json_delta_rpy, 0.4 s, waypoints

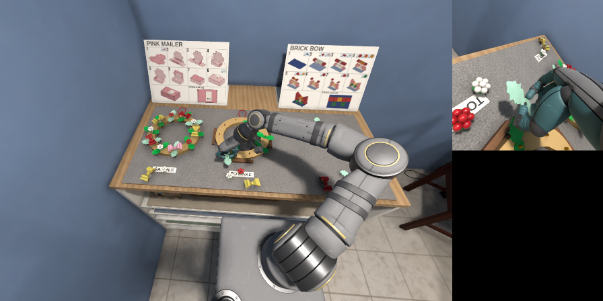R 401 182 909, 0 1 -100, -17 98 1, 6, tips 15 26 90, 15 52 91, 5 37 56. Base. Camera 12 163 1503, 58 3 -81, 6 -100 0

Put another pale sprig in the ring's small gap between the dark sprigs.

{"arm": {"position": {"x": 44.6, "y": -92.8, "z": -0.4}, "rotation": {"roll": -0.3, "pitch": 0.3, "yaw": -12.2}, "grip": 0.03, "thumb": {"thumb_x": 0.7, "thumb_y": 2.7, "thumb_z": -0.5}, "index": {"index_x": 0.9, "index_y": -3.1, "index_z": -0.7}, "middle": {"middle_x": 0.0, "middle_y": 0.0, "middle_z": -0.1}}, "base": {"forward": 0.0, "left": -0.2, "turn_left": 0.0}}
